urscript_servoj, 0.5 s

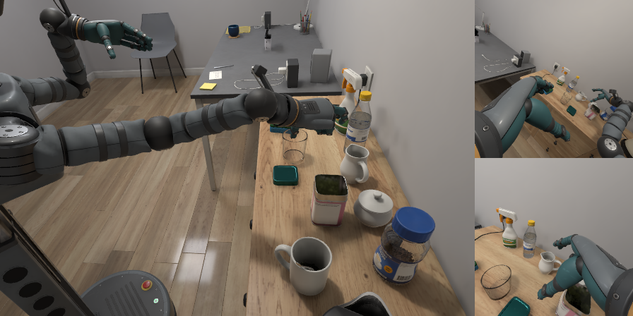R joints 73 0 57 71 -16 -71 -18, 644 -398 217, 48 22 -85, 78 -54 31, 96, tips 15 -12 123, 24 105 125, 7 107 125, -10 40 66, -21 39 59. L joints 60 35 -8 133 69 -94 93, 401 64 382, 16 -86 -49, -99 -15 -6, 96, tips 15 12 123, 21 -106 124, 4 -106 125, -13 -107 122, -28 -104 102. Torso joints 682. Camera 137 -755 590, 47 64 -61, 77 -63 -7
servoj([1.2742, -0.0065, 0.9970, 1.2372, -0.2862, -1.2355, -0.3072]) # right
rq_move(0) # right
set_thumb([0.015, -0.012, 0.123]) # right
set_index([0.024, 0.105, 0.125]) # right
set_middle([0.007, 0.107, 0.125]) # right
set_ring([-0.010, 0.040, 0.066]) # right
set_little([-0.021, 0.039, 0.059]) # right
servoj([1.0536, 0.6175, -0.1456, 2.3279, 1.2018, -1.6428, 1.6316]) # left
rq_move(0) # left
set_thumb([0.015, 0.012, 0.123]) # left
set_index([0.021, -0.106, 0.124]) # left
set_middle([0.004, -0.106, 0.125]) # left
set_ring([-0.013, -0.107, 0.122]) # left
set_little([-0.028, -0.104, 0.102]) # left
set_torso([0.682])

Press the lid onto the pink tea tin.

servoj([1.0782, -0.0060, 0.6140, 1.1091, -0.4129, -1.2720, 0.1966]) # right
set_index([0.024, 0.106, 0.124]) # right
